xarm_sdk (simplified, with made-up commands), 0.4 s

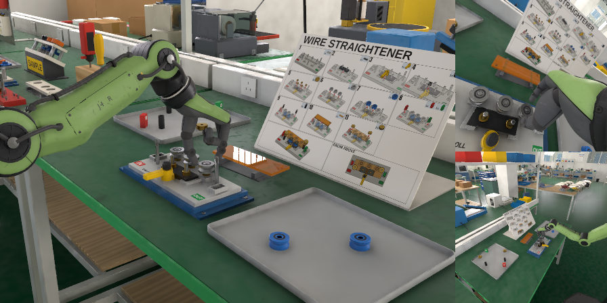R 622 -290 71, -1 0 -100, 92 -39 -1, 22, tips 15 21 124, 15 72 126, 7 44 67, -10 42 59. Base. Camera -50 -900 423, 72 60 -35, 64 -77 1
arm.set_servo_cartesian([622.0, -290.2, 70.7, -179.7, 0.0, 67.1])
arm.set_gripper_position(194)
arm.move_thumb(15.4, 21.2, 124.0)
arm.move_index(15.3, 72.3, 125.7)
arm.move_middle(6.9, 44.0, 66.7)
arm.move_ring(-9.8, 41.6, 58.7)
base.move(0.0, 0.0, 0.0)

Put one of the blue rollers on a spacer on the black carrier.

arm.set_servo_cartesian([598.6, -344.5, 92.7, -179.9, -0.1, 55.4])
arm.set_gripper_position(192)
arm.move_thumb(15.6, 21.2, 124.1)
arm.move_index(15.3, 71.8, 125.7)
arm.move_middle(6.4, 43.5, 73.7)
arm.move_ring(-9.8, 40.4, 65.2)
